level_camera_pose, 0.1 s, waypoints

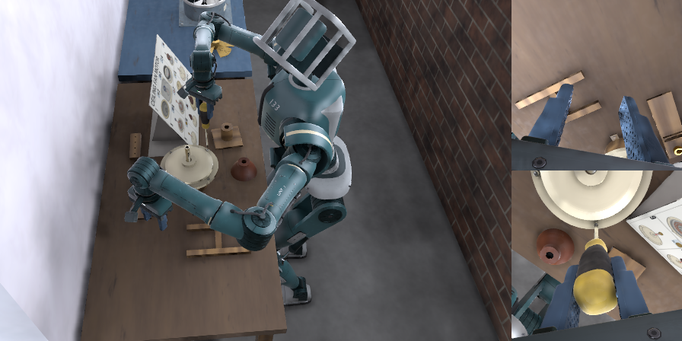R -138 1097 1175, 0 100 -1, -86 1 52, 29. L -245 1090 732, 0 100 1, -82 -1 57, 46. Base. Camera 1371, 2 76 64, 100 -3 0
R465774544500600499414501552029 L439773433500600501418499557046 B500500500

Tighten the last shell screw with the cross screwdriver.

R466775543500600499414501552000 L439772433
